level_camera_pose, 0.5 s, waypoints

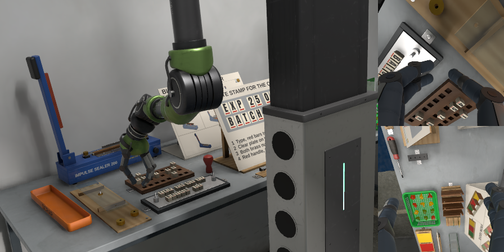R 461 243 1893, 0 100 0, -57 0 82, 126, tips 0 -75 146, 12 74 147, -12 74 147. L -201 532 1290, 2 100 0, -95 1 30, 21, tips 0 20 146, 12 -19 147, -12 -19 147. Base. Camera 605, -2 28 96, 100 9 0
R615561723500600500443500582126t500500500i500500500m500500500 L450633573502600500405501530021t500500500i500500500m500500500 B500500500

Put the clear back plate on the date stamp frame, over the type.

L418634582500600500415500448022m500501500
